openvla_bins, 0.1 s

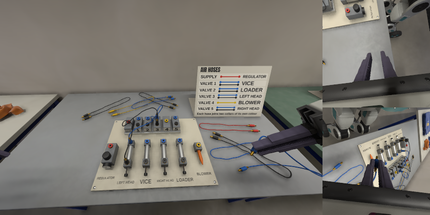R 295 121 322, -70 52 50, -65 -74 -15, 12. L -466 150 301, 34 69 64, 1 68 -73, 27. Base. Head -1 44. Camera 515, 0 -72 -69

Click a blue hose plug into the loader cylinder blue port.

114 119 131 150 114 114 0 128 128 128 128 128 128 53 128 128 128 128 128
